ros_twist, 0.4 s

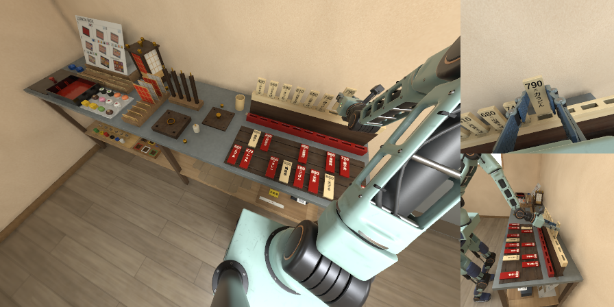R 720 -104 261, 93 -1 -35, -1 -100 0, 41. Base. Camera -15 160 718, 49 20 -85, 38 -92 0

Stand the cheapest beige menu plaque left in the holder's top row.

twist: {linear: {x: 0.001, y: 0.000, z: -0.018}, angular: {x: 0.00, y: -0.01, z: 0.00}}
gripper: {position: 0.032}
cmd_vel: {linear: {x: 0.000, y: 0.000}, angular: {z: 0.000}}
